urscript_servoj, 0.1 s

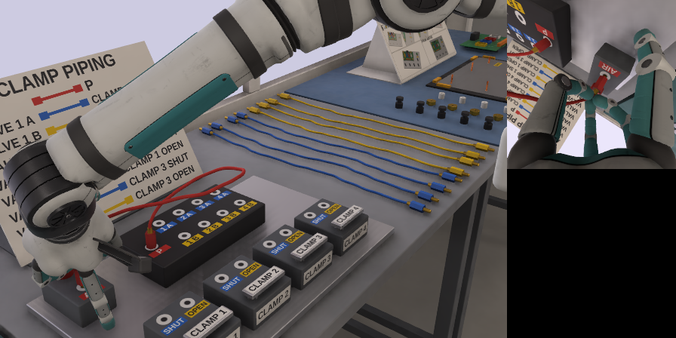R joints -54 75 47 -43 65 21, 604 496 93, 51 -35 -79, 57 82 0, 2, tips 0 -8 133, 92 -30 144, 4 9 133, -7 6 133, -92 -30 144. Torso joints 802. Base. Camera -2 843 558, 57 -69 -45, -77 -64 -1
servoj([-0.9492, 1.3020, 0.8271, -0.7488, 1.1289, 0.3642])
rq_move(251)
set_thumb([0.000, -0.008, 0.133])
set_index([0.092, -0.030, 0.144])
set_middle([0.004, 0.009, 0.133])
set_ring([-0.007, 0.006, 0.133])
set_little([-0.092, -0.030, 0.144])
set_torso([0.802])
set_base([0.000, 0.000, 0.0000])

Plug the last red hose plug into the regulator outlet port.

servoj([-0.9492, 1.3063, 0.8261, -0.7464, 1.1281, 0.3639])
rq_move(255)
set_thumb([0.000, 0.002, 0.125])
set_index([0.090, -0.029, 0.144])
set_middle([-0.002, -0.002, 0.125])
set_ring([0.001, -0.002, 0.125])
set_little([-0.090, -0.029, 0.145])
set_base([0.000, 0.000, 0.0004])
